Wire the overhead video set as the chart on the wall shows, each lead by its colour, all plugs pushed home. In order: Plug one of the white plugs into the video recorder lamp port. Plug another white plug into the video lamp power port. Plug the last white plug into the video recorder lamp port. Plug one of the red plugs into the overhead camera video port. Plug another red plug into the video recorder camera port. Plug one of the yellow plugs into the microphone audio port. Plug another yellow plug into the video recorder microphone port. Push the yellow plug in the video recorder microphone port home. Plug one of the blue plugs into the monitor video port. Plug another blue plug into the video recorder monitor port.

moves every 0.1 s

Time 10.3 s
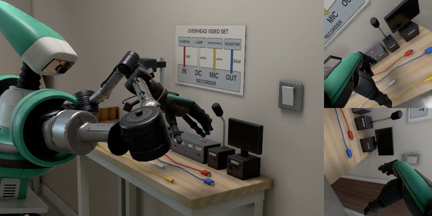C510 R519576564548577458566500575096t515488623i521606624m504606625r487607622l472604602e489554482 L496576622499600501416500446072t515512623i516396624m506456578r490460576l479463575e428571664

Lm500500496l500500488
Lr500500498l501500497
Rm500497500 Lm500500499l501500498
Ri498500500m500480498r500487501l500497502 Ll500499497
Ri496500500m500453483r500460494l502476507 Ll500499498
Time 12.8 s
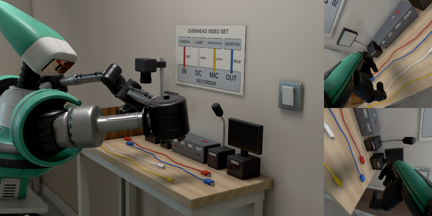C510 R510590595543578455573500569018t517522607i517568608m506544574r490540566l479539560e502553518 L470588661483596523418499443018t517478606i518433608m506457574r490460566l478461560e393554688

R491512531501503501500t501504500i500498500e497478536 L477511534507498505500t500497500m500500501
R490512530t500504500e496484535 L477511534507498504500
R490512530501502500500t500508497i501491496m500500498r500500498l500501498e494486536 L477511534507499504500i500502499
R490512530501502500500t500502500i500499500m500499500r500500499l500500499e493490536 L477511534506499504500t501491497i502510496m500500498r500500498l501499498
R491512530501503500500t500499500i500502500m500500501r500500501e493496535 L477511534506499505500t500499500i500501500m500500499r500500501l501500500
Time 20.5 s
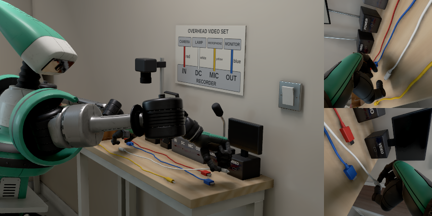C510 R546608580540579453578499563002t517535606i518558608m506545563r490543556l478542551e499550503 L458614687462579548422500438012t517472607i517434608m506457574r490460566l479461560e383565691

L501512497499498500500
L501516497499498500500
L501516498
L500513499
L500508499
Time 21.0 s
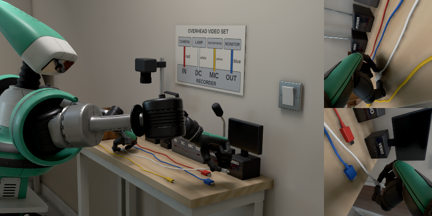C510 R546608580540579453578499563002t517535606i518558608m506545563r490543556l478542551e499550503 L458621686461580546423500436012t517472607i517434608m506457574r490460566l479461560e385568690

L500504500
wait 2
Lt501501500
hold
Lt501495500i500504500
L500503500
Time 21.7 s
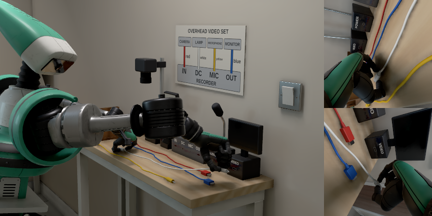C510 R545608580540579453578499563002t517535606i518558608m506545563r490543556l478542551e499550503 L458621686462580546423500436012t517472606i517434607m506457574r490460566l479461560e385569690

Li500504501
Li501504500
Li501504500
Li501505500
Lt500498500
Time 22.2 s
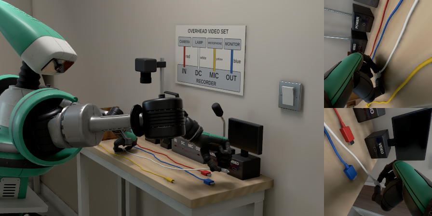C510 R546608580540579453578499563002t517535606i518558608m506545563r490543556l478542551e499550503 L459621687462580546423500436005t517467606i518438607m506457574r490460566l479461560e385569690

Li500504501
L499501499t500497501i500504501
L498497499
L498493500t501500499i500501499
L499490500t501498497i501503497m500500498r500500498l500500498
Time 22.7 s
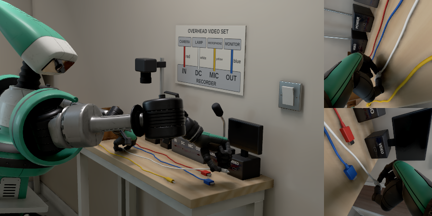C510 R546608580540579453578499563002t517535606i518558608m506545563r490543556l478542551e499550503 L458620686462580546423500436002t517465607i518441608m506457574r490460566l479461560e384568690

L500491500m500500497r500500497l501500497
Lt500498499i500502500m500500497
Lm500500497r500500497l501500497
Lm500500497r500500497
Rt500505498 Lm500500497
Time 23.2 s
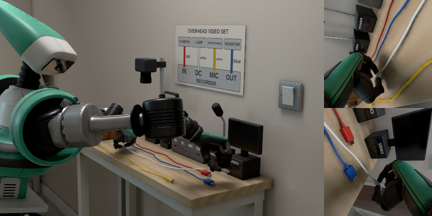C510 R546608580540579453578499563002t517535606i518558608m506545563r490543556l478542551e499550503 L458618686461580546423500436002t517465606i518442608m506457570r490460562l479461556e384568690

R499498500 L499498500t500496499i500503498r500499498l500499499
R496492498 L498490498t501494498i501506497m500499498l500499499
R492484497 L496480496t501492497i501507497m500500497r500499498l500499498
R487477495 L494468493m500500497r500499497l500499498e497487502
R483474493500500501500e494490490 L490460491m500500497l500499498e498483501
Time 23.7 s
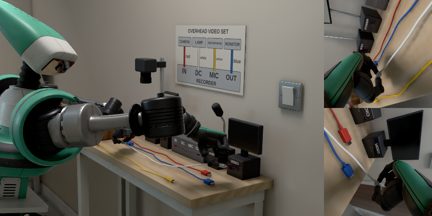C510 R543602579540579453578499563002t517535606i518558608m506545563r490543556l478542551e498549501 L457611685462580546423500436001t517465606i518442608m506456565r490459559l479459553e383565690

R476475488499500503500e493490487 L487458489499499502500t501492496i502508496m500499498l500499498e498490501
R469478483497500505500t500507497i501493496e492492484 L483462487498499504500t501491495i502509495r500499498e497481500
R462485477495500507500t501508496i502492495e491496482 L480472486496500507500t501490494i502510494m500499499e495475500
R458490475495500508500t501509496i502491495e490497481 L478479485495500509500t501489494i502511494e495472499
R455493476495499509500t501511495i502490494 L477487485494501510500t501488494i502512493r499499499e494480499
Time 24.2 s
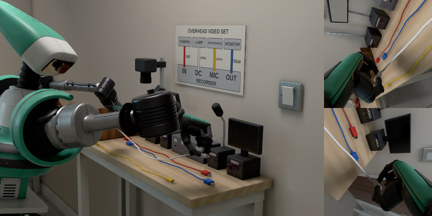C510 R527593569534579449577508563002t517535606i519558608m506545563r490543556l478542551e494546492 L448594678456579542423491436001t517465606i519442608m506455563r490458556l478458551e381555691

R456493482495496509500t501512494i502489493 L480490486494503509500t502487493i502512492e493485499
R463495497497492509500i502488493 L488495491494507507500
R473498514499488508500 L498498496494511504500t502488494i501511493
R485500527501486506500 L509500501494515500500t501493497i498508495
R493502533503486504500t501510495i502490494 L515502505495517498500t501497499i496505497m500500499
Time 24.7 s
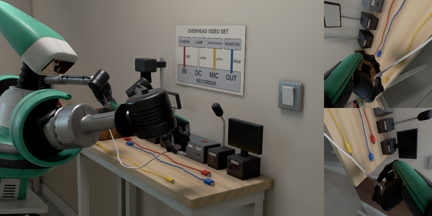C510 R511591570531582451565519574001t517535607i518558608m506545563r490543556l478542551e493545491 L444592674455579541416478450000t517464606i522442608m506455563r490457556l478458551e376552691

R498503535504486503500t501511494i502489493 L517503506495517496500t501496498i497506496
R499503536505485503500 L518503506496517496500t502494497
R499503536505485503500t501510495i502490494 L517503506496518496500t501492496i501507496
R499503536505485502500e505496515 L517503507496518496500t502491495i502508495
R499503536505485502500e505497515 L517503507495518495500t501490495i502509495m500500501
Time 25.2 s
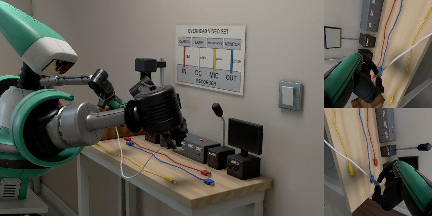C510 R510593589537586465543517589002t517535607i518558608m506545563r490543556l478542551e496544499 L454593677473584546404481480002t518465607i518442608m506455562r490457556l478458551e370555691

R499502535505485502500 L517503507495517495500t501489494i502510494
R500503535505486503500 L517503507496517496500t501488494
R500503535505486502500 L518504507496518496500i502511494
R501503536505485502500 L518504507495518496500
R500503536506485502500t502510494i502491495 L517504507495518496500e493501499
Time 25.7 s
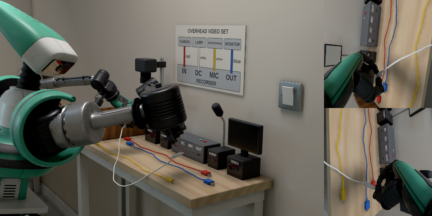C510 R509595607540590481519512598000t517540604i520552605m507545563r490543556l478542551e499544508 L464596681493589545401487511001t518465607i520442608m506455563r490457556l478458551e365557691

R500503536506485503500t500497502i499505503m500499508r500498507l501498506 L517503507495518496500
R500503535505485502500 L517503507496518496500
R501504535505485502500m500499506 L517505507496517496500
R501504535505486501500t500498501m500500502 L517504507496517495500
R501504535505486500500m500500502r500500502l500500502 L517504507497517495500
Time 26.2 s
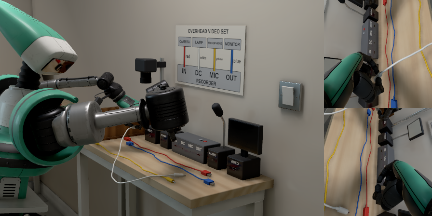C510 R509597626539592499493505600000t517538606i519557608m507544571r490541563l479540557e501547518 L473597684512592537409495541001t517464606i520442608m506455563r490457556l478458551e364559691

R500505534504486498500e502504523 L516504507499517495500
R500505532504486497500m500500502 L516504506502516495500t502490495i500510494
R500505530504487495500m500500502r500499501l500499501 L515505506503516495500
R499505529504487494500 L514506505504515494500
R499506528504488493500r500499501 L513506505505514494500
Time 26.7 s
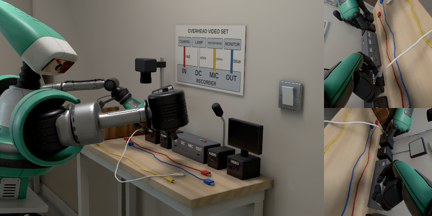C510 R509599643543589513470500595000t517537606i519557608m507544574r490541565l478539559e502550529 L482600688530589534424501565002t518465607i518442608m506455563r490457556l478458551e368561692

R499506527503488493500 L513505505506514494500
R499506527503489493500l501500500 L513505505506514494500t501491495i502508495
R499505526503489493500 L513506504505514494500t501492496i502507496
R500505525503489493500 L512505504505512495500t501493497i501506497
R500504520503491494500 L509504503504510496500t500494497i500505497
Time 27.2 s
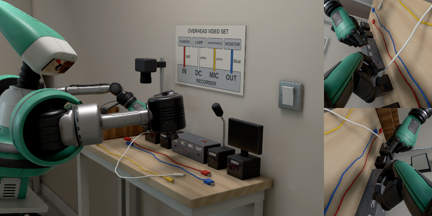C510 R509602657549583527451501587000t517537606i519557608m507544574r490540566l479539559e501554540 L489602690546582533441501581001t518465607i519442608m506455563r490457556l478458551e372565692

R500503514502494496500 L506503502503507497500t500495498i500504498
R500501507501497498500
L501499500501501499500
L500499500t501495497i501505497
Le499496500
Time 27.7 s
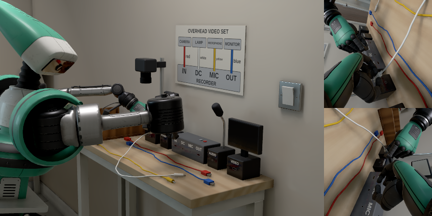C510 R509603661550581531446501584000t517537606i519557608m507544574r490540566l479539559e501556543 L491603691551580532446500584002t518465607i518442608m506455563r490457556l478458551e373566692

hold
hold
Lt500494497
hold
R500499499t500497500i499503500
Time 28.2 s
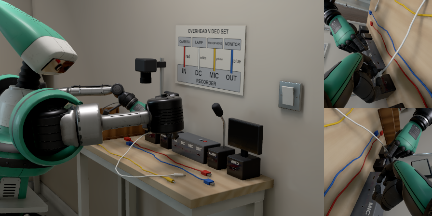C510 R509603661550581531446501584000t517537606i519557608m507544574r490540566l479539559e501556543 L491603691551580532446500584002t518465607i518442608m506455563r490457556l478458551e373565692

R500499492500503500500t500491500i499509500
R500499483500506500500e503491485
R500500472501511500500
R501500464501514500500
R502499458500516499500
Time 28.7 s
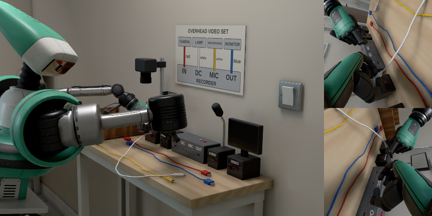C510 R509603651554580525458500591012t517528606i518566608m507544574r490540566l479539559e502553534 L491603691551580532446500584002t518465607i518442608m506455563r490457556l478458551e373565692

R502500455499517499500
R502500453500518500500
R502500453500519500500
R502500453500519500500e497499469
R502501454499518500500e496498471
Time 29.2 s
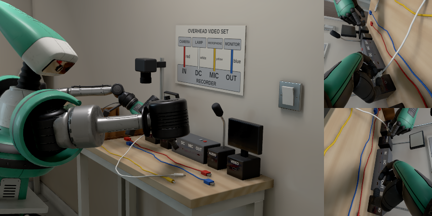C510 R511603627560580508488499599012t517528606i518566608m507544574r490540566l479539559e502553516 L491603691551580532446500584002t518465607i518442608m506455563r490457556l478458551e373565692

R502506456499516500500e495501473
R502515459499514500500
R502523469499509500500
R502530478499505500500
R502527487
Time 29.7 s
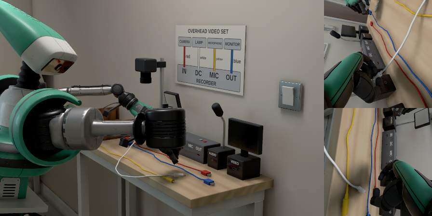C510 R512611609560580496507499600012t517528606i518566608m507544574r490540566l479539559e500557504 L491603691551580532446500584002t518465607i518442608m506455563r490457556l478458551e373565692

R500521492
R500511496
hold
hold
hold
R499500499500497500500
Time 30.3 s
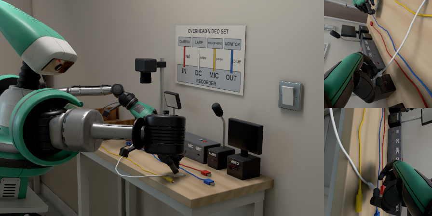C510 R512616607560580496508499600012t517528606i518566608m507544574r490540566l479539559e500560503 L491603691551580532446500584002t518465607i518442608m506455563r490457556l478458551e373565692

R499501497500493500500
R500502496499491500500
R500502496499490500500
R500505496500491500500
R500508496500493500500
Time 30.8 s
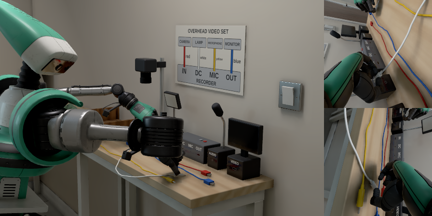C510 R512618605560580504494500600012t517528606i518566608m507544574r490540566l479539559e498560497 L491603691551580532446500584002t518465607i518442608m506455563r490457556l478458551e373565692

R500510498500496500500
R500509499500498500500
hold
R500502500
R500500500
hold
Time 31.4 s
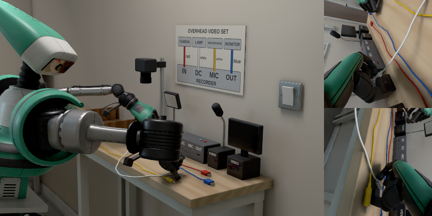C510 R512621605560580506490500599012t517528606i518566608m507544574r490540566l479539559e497561496 L491603691551580532446500584002t518465607i518442608m506455563r490457556l478458551e373565692

hold
R500501500t500505500i500495500
R500502500
hold
Ri500495500
hold
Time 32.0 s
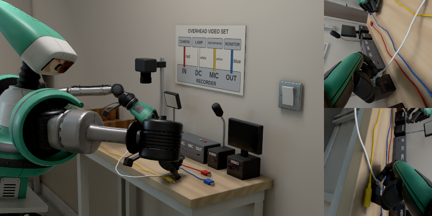C510 R512621605560580506490500599004t517533606i518561607m507544574r490540566l479539559e497562496 L491603691551580532446500584002t518465607i518442608m506455563r490457556l478458551e373565692

Rt500501500i500495500
Rt500502500 Lt499494497i501506497
Rt500503500
R500498499t500500499i500499499e500496501
R500494499t501502498i501497498m500500498r500500498l500500498e500493500
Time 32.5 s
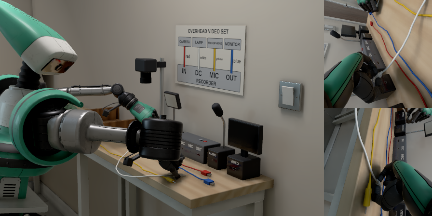C510 R512621605560580506490500599002t517534606i518559607m507544574r490540566l479539559e497561496 L491603691551580532446500584002t517465607i518442608m506455563r490457556l478458551e373565692

R500490500t501503498i501495498m500500497r500500497
R500490500t501502499i501498499m500500497l501500497
R500492500i500498500m500500497r500500497
Rm500500497r500500497l501500498
Rm500500497l500501498
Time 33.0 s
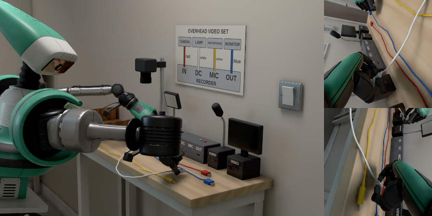C510 R512618605560580506490500599002t518534606i518558608m507544569r490540561l479539556e497559496 L491603691551580532446500584002t517465607i518442608m506455563r490457556l478458551e373565692

Ri501497499r500501498
hold
R499496502t500504499i501495498m500500499r500501499l500501499
R499487506500498500500t500506498i501493497m500501498r500501498l500501498
R499476511500496500500m500500497
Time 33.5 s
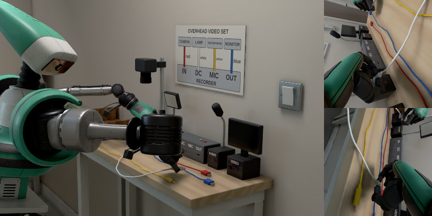C510 R512615607560580507488500599001t518534606i519557608m507544566r490541559l478541553e497558496 L491603691551580532446500584002t517465607i518442608m506455563r490457556l478458551e373565692

R498467517500494500500t500507497m500500497r500501498l500501498
R496468526500492500500m500501498r500501498
R493474536501490500500t501506498m500501498
R491484544501488500500r500501498l500500499e509488535
R489492549501486499500t501507497i501493496e508490541
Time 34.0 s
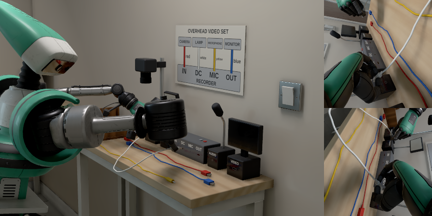C510 R509603623558580517472500596002t518535606i519557608m507545563r490543556l478542551e500552507 L491603691551580532446500584002t516465607i518442608m506455563r490457556l478458551e373565692

R488497550501486499500e506492544
R488497551501486499500t501508496i501492495
R488499550501486500500t501509496i501491495
R488499551501485500500
R494500547502487500500
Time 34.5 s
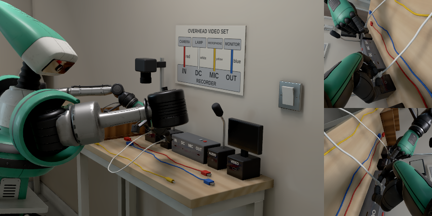C510 R503602650553579531449501586001t517535606i518557608m507545563r490543556l478542551e502549530 L491603691551580533446500584002t516465607i518442608m506455563r490457556l478458551e373565692

R505502541502490499500
R514504530
R517504519501498500500
R514503510e498502509
Re499500504
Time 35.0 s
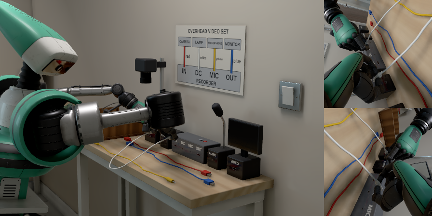C510 R508604662551579535444500583001t517535606i518557608m507545563r490543556l478542551e501553542 L491603691551580532446500584002t516465607i518442608m506455563r490457556l478458551e373565692

R502500500t501506498i501494497
Rt501503499i501496498
Rm500500501r500500501
R500501500l501500501 L500501500499500501500
R501506500499500500500 L501505500498500503500
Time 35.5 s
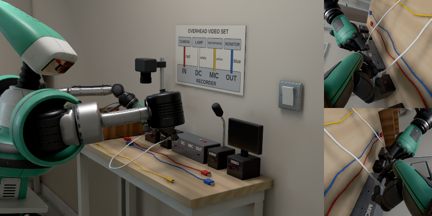C510 R508604662551579535444499583002t518534607i519557608m507545563r490543557l478542551e500553542 L491603691550581532446500584002t516465607i518442608m506455563r490457556l478458551e373565692

R502512501499500501500 L502510500497499504500
R502517502498500502500 L504514500496499506500
R503519502498500502500 L504516502495499507500
R503519502498500502500 L504515502495499507500
R504518502499501502500 L504515502495498507500
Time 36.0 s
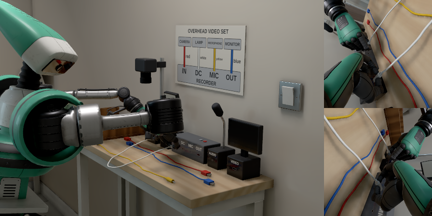C510 R510613662548581533444500583002t518534607i519557608m507545564r490543557l478542552e500557544 L492611691541588526445501583002t516465607i518442608m506455563r490457556l478458551e379567691

R505513503 L506512502497499505500
R506508503 L508509503498499503500
R504503502 L505505503
R502500501499500500500 L502501501
hold
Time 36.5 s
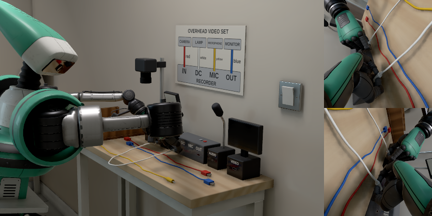C510 R512616664548582532444501583002t518534607i519557608m507545564r490543557l478542552e500560546 L495614692537590524444501583002t516465607i518442608m506455563r490457556l478458551e384568690

hold
hold
hold
R502499501501500499500t500505498i501495497m500499501r500500501l500499501 L502500501t501493497
R504499502502500498500t500509496i501491495 L505500503t502489495i502510494r500500501
R506499502t501511494i502489493l501500500 L506500504t502489494
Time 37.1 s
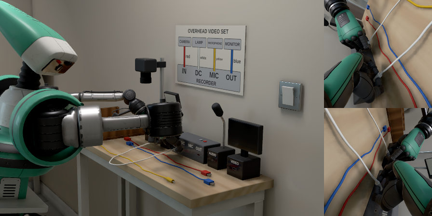C510 R513615664549581533444500583001t517534606i518557608m507544564r490543558l478541553e500560547 L496614693537590524444501583002t517465607i518442608m506455563r490457556l478458551e385568690

R506500502m500501499r499500499l500501499 L506499504i502511494
R506499502 L505499504r500499499
R506498502t501512494i502488492r500500498 L504499505t502486492i503513492
R506499501t501514493i503486491m500500499l500500499 L503500504t501484491i503515491
Rt501516492i501484489 L503501504t502482489i504517489
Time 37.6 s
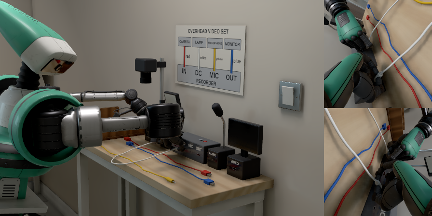C510 R514615664549581533444500583000t517535605i522556607m507545563r490543556l478542551e499561547 L497614694537590524444501583002t518465607i519442608m506455563r490457556l478458551e387568689

Rt502518491i498484489 Lt502480487i504519487
Rt504520489i503480485 Lt502478486i504520485
R504499502501500500500t505522487i504478483 Lt502477485i505521484
hold
hold
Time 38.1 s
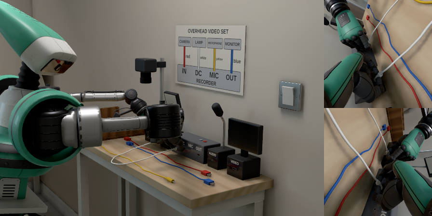C510 R514615665549580534444500583001t517535606i519557608m507545563r490543556l478542551e500561547 L497614694537590524444501583001t518465607i518442608m506455563r490457556l478458551e387568689

hold
hold
hold
hold
hold
R503500501501501498500e500493500 L503501504502499498500
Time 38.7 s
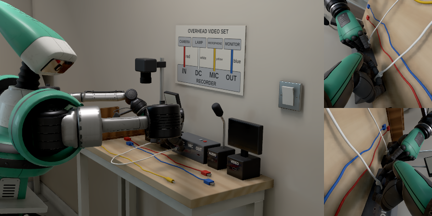C510 R514615665549580534444500583000t517536606i519557608m507545563r490543556l478542551e500561547 L497614694537590524444501583001t518465607i518442608m506455563r490457556l478458551e387569690

R503500501502502497500 L503501503504499495500e492498502
R503500502503503496500 L502501503505499492500
R503500502503503495500 L502500503504499492500
R503500501503503495500 L502499503504500492500
R503500501503503496500 L502499503505500492500
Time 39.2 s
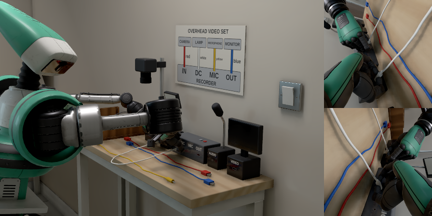C510 R514616665556575535447500585000t517535606i519557608m507545563r490543556l478542551e500558547 L498614694548582531444501583001t519464607i518442608m506455563r490457556l478458551e382569691

R503500501503503496500 L502499503505499492500
R504499501502502496500 L502499503505499492500
R506499501501502498500 L502498503505499492500
R508498502 L502498504505500492500
R509498502 L504498505
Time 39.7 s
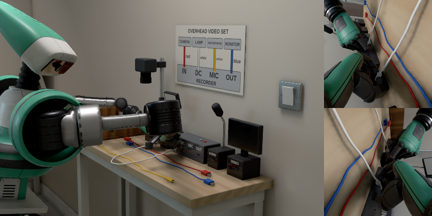C510 R514616666560572535449500586001t518535606i519557608m507545563r490543556l478542551e500559547 L498614695557573538444502583001t519464607i518442608m506455563r490457556l478458551e377570691

R510498503 L506498507
R511498503 L509498509
R512499503e498494503 L509500509500499499500
R512499502e499495502 L509500509
hold
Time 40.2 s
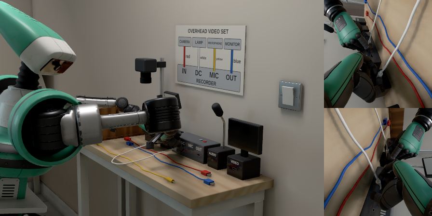C510 R515615666560572536449500586000t521536605i519557608m507545563r490543556l478542551e499558548 L499613696558572537444502583001t519464607i519442607m506455563r490457556l478458551e378571691

hold
Rt500522486i504479484
hold
R510499500501499499500 Lt500477484i504521486
R510500500501496498500
R509500499501493498500
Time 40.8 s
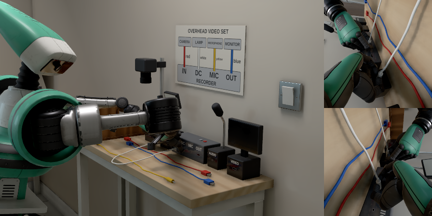C510 R515615666559571539445500584000t521537605i519557608m507545563r490543556l478542551e499558547 L500613696558572538444502583001t518464607i519442607m506455563r490457556l478458551e378571691

R509500499501493498500
R509500500501495498500
R509501502
R511501502
R513500502
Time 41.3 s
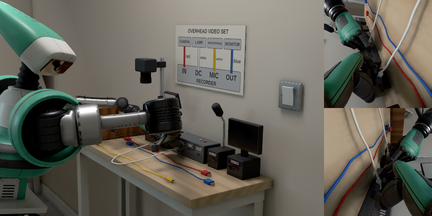C510 R515616666557570543440500580000t522538605i519558608m507545563r490543556l478542551e500558547 L500613696558572538444502583001t518464607i519442607m506455563r490457556l478458551e378571691

R514499502
Rt499519488
R510499501501501500500
hold
hold
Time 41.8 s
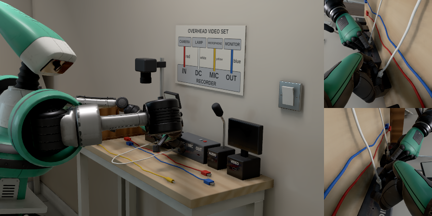C510 R516616667557569544439500580000t522538605i519558608m507545563r490543556l478542551e500559547 L500613696558572538444502583001t518464607i519442607m506455563r490457556l478458551e378571691

R506499500t499515492i503482489 L503501503t501482488i503516491
R503499500t499505498i501493497 L501500501t500493496i501506497
R502500500t500499500i499500500 Lt500501500i501500500
Rt500499500i500501500 Lt500502500i500499500
R503500500t500498500i500502500 Lt500502500i500498500
